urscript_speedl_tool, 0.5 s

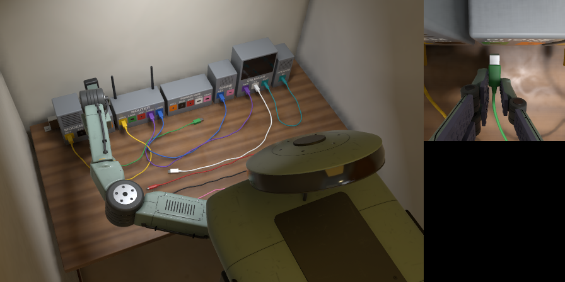R -314 1264 968, -7 98 18, 92 0 39, 14. Base. Camera 2123, 4 79 61, 100 -6 0

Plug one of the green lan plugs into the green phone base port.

speedl(in_tool([0.020, 0.002, 0.001, 0.01, -0.04, 0.00]), a=5)
rq_move(255)
set_base([0.000, 0.000, 0.000])
